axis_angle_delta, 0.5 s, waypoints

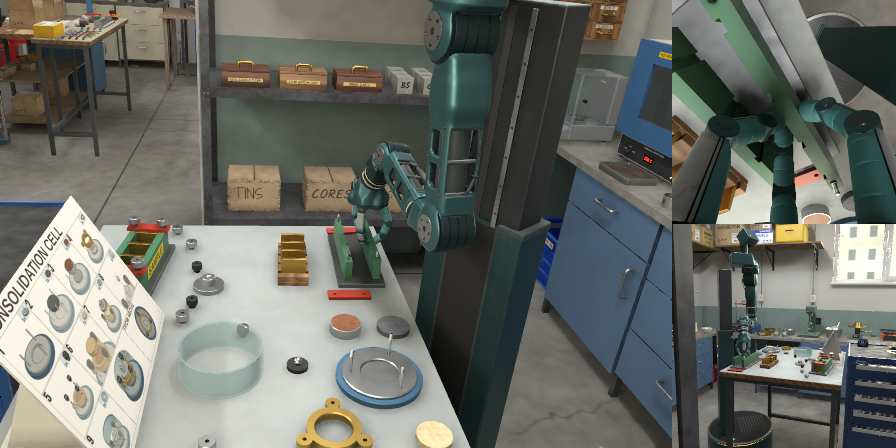R -18 -261 905, -3 1 -100, 11 99 1, 7, tips 0 -6 149, 20 12 152, -5 3 151. Base. Camera 935 611 1538, -63 -65 -42, -74 67 7

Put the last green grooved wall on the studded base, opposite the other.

position: 0.1 0.1 -0.5; rotation: -0.21 0.98 0.06 0.3; gripper: 3.0; thumb: 0.0 2.3 -1.7; index: -3.7 -2.2 -2.9; middle: 3.4 -2.0 -3.5
base: 0.0 0.0 0.0
